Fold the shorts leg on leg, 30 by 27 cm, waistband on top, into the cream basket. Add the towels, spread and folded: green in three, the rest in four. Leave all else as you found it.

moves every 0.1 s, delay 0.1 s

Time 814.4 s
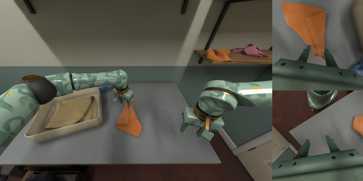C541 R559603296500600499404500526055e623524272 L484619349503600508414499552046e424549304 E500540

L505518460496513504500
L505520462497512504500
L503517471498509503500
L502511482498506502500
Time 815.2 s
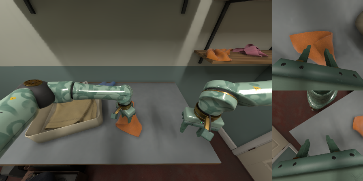C541 R559603296500600499404501526055e623524272 L486629329497600502428496569046e422553303 E500540

L501507499501501500500
L502512498
L502515498
L502515498
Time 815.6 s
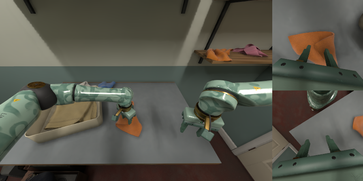C541 R559603296500600499404501526055e623524272 L487633329497600503428496570046e423555303 E500540

L502515498501500501500
L501512499
L501507498
L500503499
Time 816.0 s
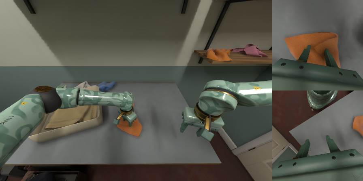C541 R559603296500600499404501526055e623524272 L487639329496600504429495570046e425559303 E500540

hold
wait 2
L500500499
L500501499
hold
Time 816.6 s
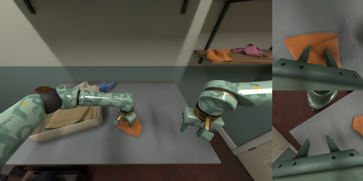C541 R559603296500600499404501526055e623524272 L487640328496600504429495570046e425559303 E500540

L500501500
L500501500
L500502500
hold
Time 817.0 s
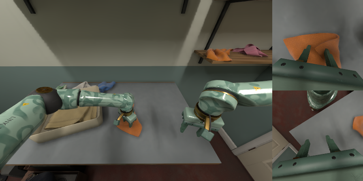C541 R559603296500600499404501526055e623524272 L487640328496600504429495570046e425560303 E500540

L500501500
L500501499
hold
L499501500
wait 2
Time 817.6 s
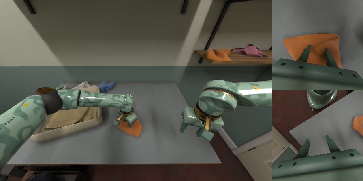C541 R559603296500600499404501526055e623524272 L487641329496600504429494570046e425560303 E500540

hold
L500501500500500500490
L500501500500500500490
L500501499500500500490
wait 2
L500501500499500500490
L500501500499500500490
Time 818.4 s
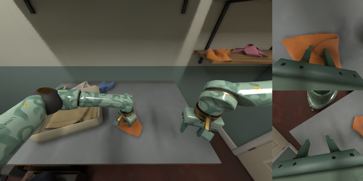C541 R559603296500600499404501526055e623524272 L487641328496600504429494570037e425560303 E500540

L501501499500500499490
L501501499500500499490
L501501499500500500491
L501501499500500500491
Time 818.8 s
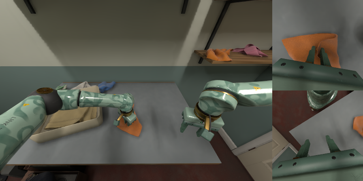C541 R559603296500600499404501526055e623524272 L487641329496600504428494570018e425561303 E500540

L501501499499500500495
L501501499499500499495
hold
hold
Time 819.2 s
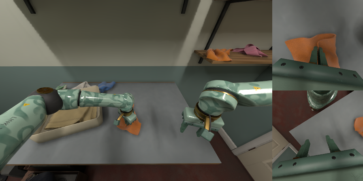C541 R559603296500600499404501526055e623524272 L487641329496600504428494570005e425560303 E500540

hold
hold
L501501498500501500500
hold
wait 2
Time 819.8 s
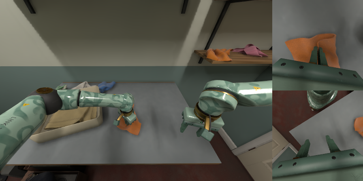C541 R559603296500600499404501526055e623524272 L487641329496600504429494570005e425560303 E500540

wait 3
R496500500500500500491 L499496498499496500500
R491501501500501500500 L496490498499492499500
R486502502 L492484499499488499500
R483502502500501500500 L490480498499485499500
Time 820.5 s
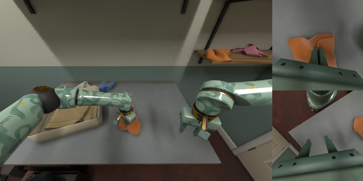C541 R557603296501600499404501527046e621524274 L486638328497600503423496564005e424559303 E500540

R482502503501502501500 L489480498499484500500
R482503503501502501500 L489482498499484500500
R483503503500503500500 L489486497499484500500
R483503503500506500500 L488489497499484499500
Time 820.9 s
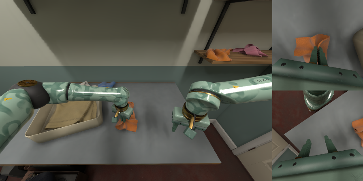C541 R549604298500600500405500530046e615524281 L481630328497600502410497544005e419553303 E500540

R483504503500508501500 L488491497499484499500
R484504503500509501500 L488491497500484499500
R485504503500509500500 L487492497500484500500
R484505503501509500500 L487493497499484500500
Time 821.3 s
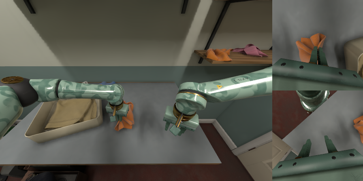C541 R542606299500600499409500541046e609525287 L476626326498600501402498521005e413548301 E500540

R484506503501509500500 L487494497499484499500
R484505503500509500500 L487495497500484499500
R484506503500509500500 L487495497500484499500
R484507504500510501500 L487496496499484500500
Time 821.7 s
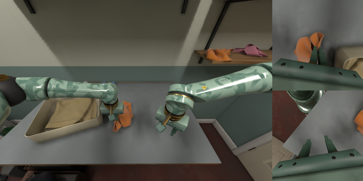C541 R535609301501600500416501554046e602527293 L470624325499600500400499497005e408545299 E500540

R483507503501510501500 L487498496499484500500
R482507503501509500500 L487499497500484500500
R481508503501508501500 L487500496500484500500
R481510504501508501500 L487501495500484500500
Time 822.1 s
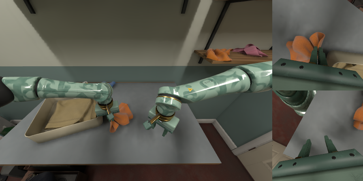C541 R528612302500600500423500564046e595530297 L465623324500600499403500476005e402543296 E500540

R481511504501509501500 L487501495500484500500
R479512503501509501500 L487501495500484500500
R478513503501509501500 L487503495500484500500
R479513504501508501500 L488504495500484500500
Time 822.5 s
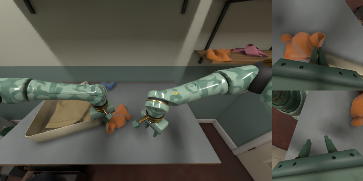C541 R520617304499600501432499574046e587535301 L459624322500600500412500453005e398542293 E500540

R479514504501508501500 L488504494500484500500
R479514503501508501500 L488505494500484500500
R483511502501506501500 L490505495499488500500
R488507502501504501500 L494503496499492500500
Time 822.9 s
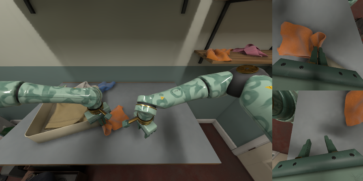C541 R509624306499600502443498582046e578541305 L453626320501600500427500432005e393543290 E500540

R494504501
hold
hold
hold
L500505498501499501500
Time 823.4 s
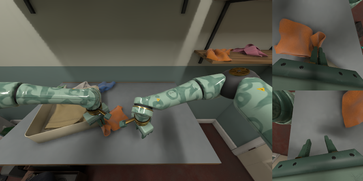C541 R507625306498600503446497584046e575543305 L452627319501600499430500428005e392543289 E500540

L500512495
L500518493
L500521493
L501517495
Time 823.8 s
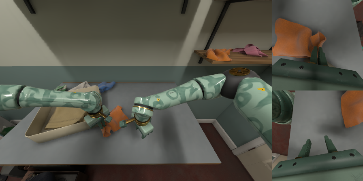C541 R507625306498600503445497584046e575543305 L452632317500600500431500428005e393545290 E500540

L501511496
L500505497
L500502498
L500501498500500500500
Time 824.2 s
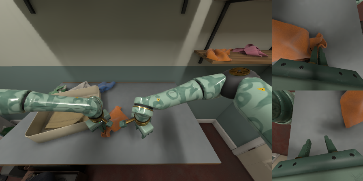C541 R507625306498600503445497584046e575543305 L453637316500600500431500428005e393549290 E500540

hold
L500501499
L500500500500500500500
hold
L500500499
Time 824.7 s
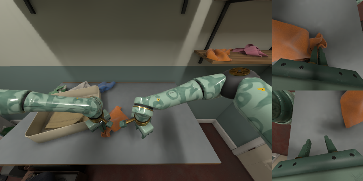C541 R507625306498600503445497584046e575543305 L453637316500600501430501428005e393549290 E500540

hold
L500500499500500500540
L500500499500500500540
L500500499500500500538
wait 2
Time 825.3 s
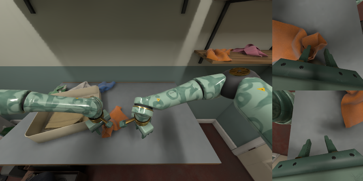C541 R507625306498600503445497584046e575543305 L453637316500600501430501428045e393549290 E500540

hold
hold
R499498503500498500500 L500496499499500500500
R497497508500494500500 L500490499
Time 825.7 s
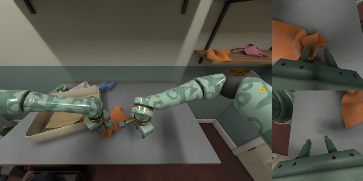C541 R507625306498600503445497584046e575543305 L453637316500600501430501428046e393549290 E500540

R495497514500489500500 L499484498499500500500
R493497518500485500500 L498479498
R492497519501484500500 L497478498499501500500
R492498519501484500500 L497479497499502500500
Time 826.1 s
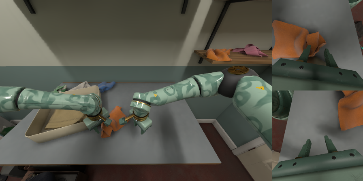C541 R505624312498600502433497574046e573542306 L452630315500600500430500428046e392545289 E500540

R491499518500483500500 L496480496500502500500
R490500517500483500500 L494480495500502500500
R489501516501484501500 L492481494500503500500
R489502516501484501500 L491482494500503500500
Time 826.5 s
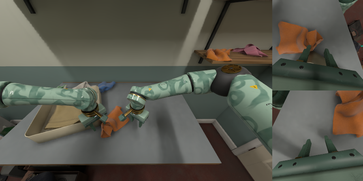C541 R501624320497600502417497555046e568541306 L450621314500600500428500430046e389540286 E500540

R489503515501484500500 L490483493500503500500
R489503515501484500500 L490484492500503500500
R490503511500487501500 L491487493
R493503507500491501500 L494491495499501501500
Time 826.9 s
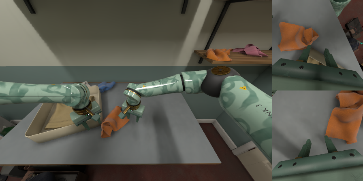C541 R496625327496600502406496533046e562543306 L446614311500600500425500434046e384536280 E500540

R497502504501495500500 L497496498
R499500501 L499499499
hold
hold
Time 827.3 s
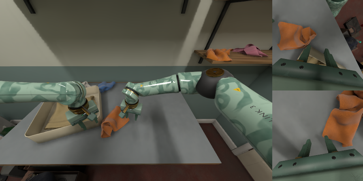C541 R494626329495600501403495525046e560544306 L444612310499600499424499435046e382535279 E500540

R495504503500498500500
R490509508500494500500
R486514510500491501500
R485519510500489501500
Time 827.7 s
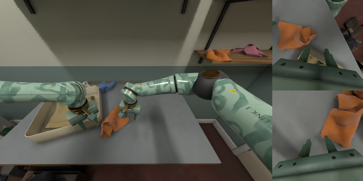C541 R492628331495600501402495521046e556546306 L444612310499600499424499435046e382535279 E500540

R488522508500490500500
R491523506501491500500
R494519504501494500500
R498514502501496500500
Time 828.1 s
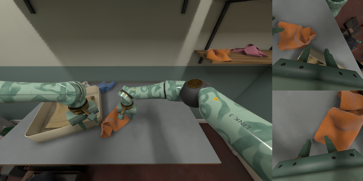C541 R486638334495600500400495506046e548554305 L444612310499600499424499435046e382535279 E500540

R499507500
hold
hold
hold
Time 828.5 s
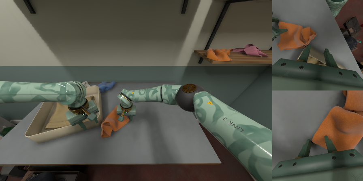C541 R486642335495600500400495502046e546556304 L444612310499600499424499435046e382535279 E500540

hold
R500501500
R500502500
R500503499
R500503499
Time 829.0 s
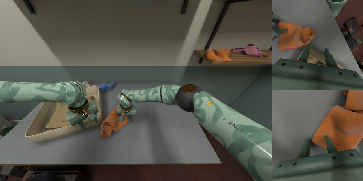C541 R486642335495600500400495502046e546557304 L444612310499600499424499435046e382535279 E500540

hold
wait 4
R500502499499500500490
R500503499499500500490
R501503500500500499490
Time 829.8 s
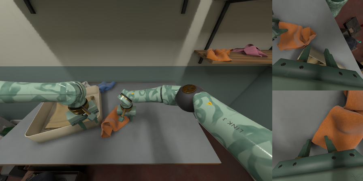C541 R485642335494600500400494502038e546557304 L444612310499600499424499435046e382535279 E500540

R502502500500500499490
R502503499500500499490
R503503499500500499490
R503503499500500499490
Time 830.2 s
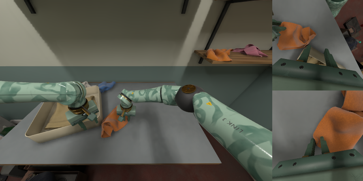C541 R485642335494600500400494502019e547557304 L444612310499600499424499435046e383535279 E500540

R503503499500501499491
R504503499499501499495
R504503500499500499500
hold
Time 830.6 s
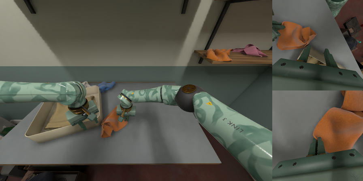C541 R485642335494600501400494502004e547557304 L444612310499600499424499435046e383535279 E500540

hold
hold
R503503500500500499490
hold
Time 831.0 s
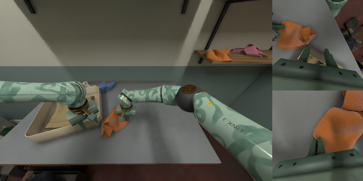C541 R485642335493600500400493502004e547557304 L444612310499600499424499435046e383535279 E500540

hold
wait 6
R504493499500501498500
R506482498500502498500
R505470497500503498500
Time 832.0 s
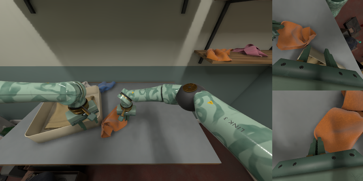C541 R486640335495600500400495503004e547556304 L444612310499600499424499435046e382535279 E500540

R505461496500504498500
R505458495500504498500
R505458494500505498500
R505459493502507498500
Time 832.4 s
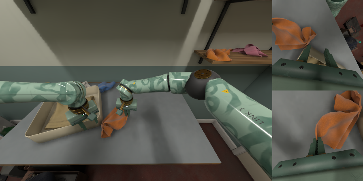C541 R488624333497600501400497508004e551545306 L444612310499600499424499435046e382535279 E500540

R505459492503507497500
R505458490503507497500
R505458489503508498500
R506459490503509498500
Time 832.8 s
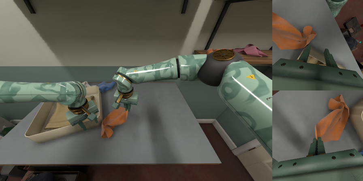C541 R490608331500600506401499517004e555531305 L444612310499600499424499434046e382535279 E500540

R506458491503508497500
R505458492504508497500
R505458492505509498500
R506458493505509498500
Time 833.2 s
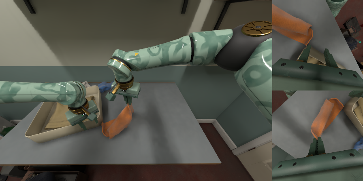C541 R493587326505599512405501530004e557518301 L444612310499600499424499434046e382535279 E500540

R506460493505508498500
R504469495504506498500
R503479497503504499500
R502490499501503499500
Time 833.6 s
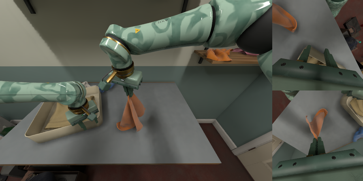C541 R495573324509598518408501539004e558506296 L444612310499600499424499435046e382535279 E500540

R501497499
hold
hold
hold
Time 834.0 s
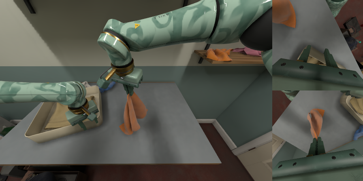C541 R495571324510598519409501541004e558505295 L444612310499600499424499435046e382535279 E500540

hold
hold
hold
hold
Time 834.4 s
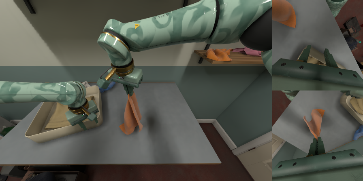C541 R495571324510598519409501541004e558505295 L444612310499600499424499435046e382535279 E500540

hold
hold
hold
hold
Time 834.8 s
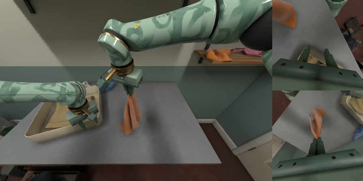C541 R495571324510598519409501541004e558505295 L444612310499600499424499435046e382535279 E500540

hold
hold
hold
hold
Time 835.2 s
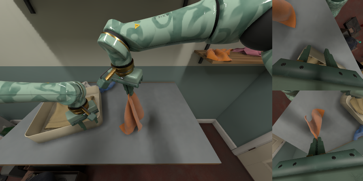C541 R495571324510598519409501541004e558505295 L444612310499600499424499435046e382535279 E500540

hold
hold
hold
hold
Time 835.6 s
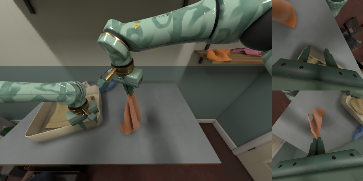C541 R495571324510598519409501541004e558505295 L444612310499600499424499435046e382535279 E500540

hold
hold
hold
hold
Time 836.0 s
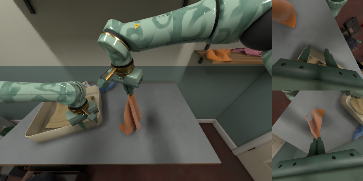C541 R495571324510598519409501541004e558505295 L444612310499600499424499435046e382535279 E500540

hold
hold
hold
hold
